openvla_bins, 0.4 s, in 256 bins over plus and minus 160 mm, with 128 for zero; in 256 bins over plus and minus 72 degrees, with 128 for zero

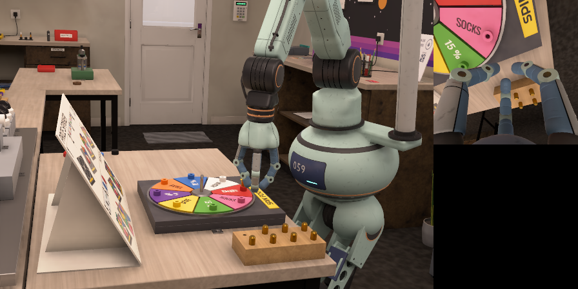R 88 90 1224, -5 96 27, 80 20 -56, 21, tips 0 -19 146, 16 9 147, -16 9 146. Base. Camera 500, 5 -97 -26

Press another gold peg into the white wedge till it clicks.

139 156 55 128 128 128 38 128 128 128 128 128 128 128 128 128 128 128 128
